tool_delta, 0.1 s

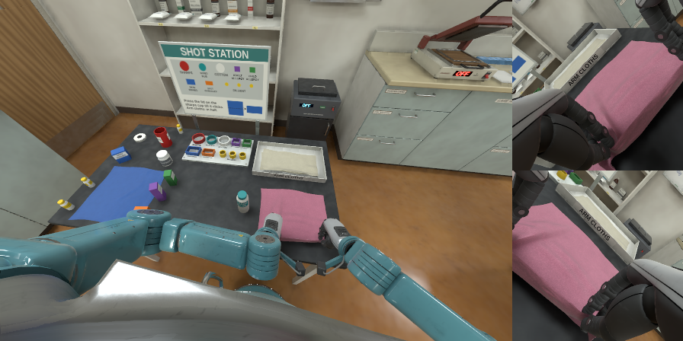R 219 570 173, 0 100 3, 7 -3 100, 0, tips 16 38 125, 24 52 126, 4 51 125. L 54 573 190, 1 100 4, -22 4 -97, 0, tips 13 -43 123, 24 -48 125, 4 -54 125. Base. Camera 608, 0 78 63, 100 0 0

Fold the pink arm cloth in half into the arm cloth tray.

R499500500500500500535t499482500i498521500m500522501 L499500500500500500533t502523501i498478501m501484500 B500500500
